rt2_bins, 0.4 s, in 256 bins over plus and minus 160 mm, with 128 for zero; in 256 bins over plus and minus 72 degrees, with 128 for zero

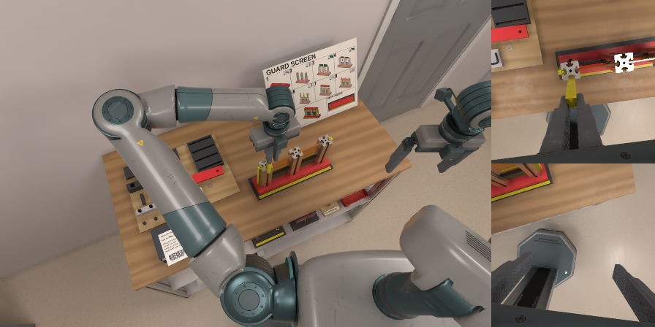R 379 -204 379, 0 0 -100, 0 -100 0, 128. L 458 173 291, 0 0 -100, 40 -91 0, 11. Base. Camera 24 229 1084, 46 3 -89, 1 -100 -3

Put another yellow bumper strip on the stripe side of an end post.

0 128 128 128 128 128 128 0 128 128 68 128 128 128 255 128 128 128
